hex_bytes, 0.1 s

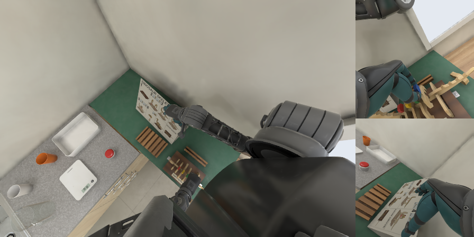R -24 640 206, 0 100 0, -77 0 64, 96, tips 15 -12 123, 21 106 124, 4 106 125, -13 107 122. L 81 763 -105, 1 100 2, -63 2 -78, 9, tips 15 -28 125, 15 -61 126, 7 -44 65, -10 -42 58. Base. Camera 977, 0 95 31, 100 0 0

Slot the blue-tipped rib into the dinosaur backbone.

800800800800800800000800800800800800800800800800800800800801802823800800800FFF800800800800800800800800800800800800800800800
